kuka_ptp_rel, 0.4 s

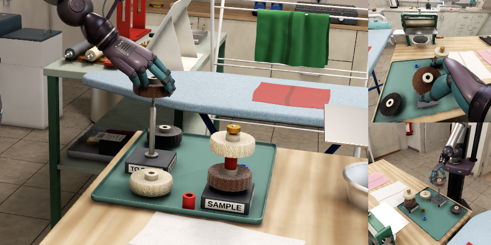R joints -72 9 -73 130 -17 0 76, 503 26 214, 38 39 -84, 72 -70 0, 83, tips 15 -2 125, 24 95 125, 6 97 125, -10 43 56, -22 41 50. Torso joints 652. Camera 435 -1295 587, 10 94 -33, 99 -9 5

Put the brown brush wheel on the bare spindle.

PTP_REL {A1 13.66, A2 5.59, A3 13.15, A4 1.79, A5 -0.86, A6 -7.42, A7 3.43}
GRIP(68.1)
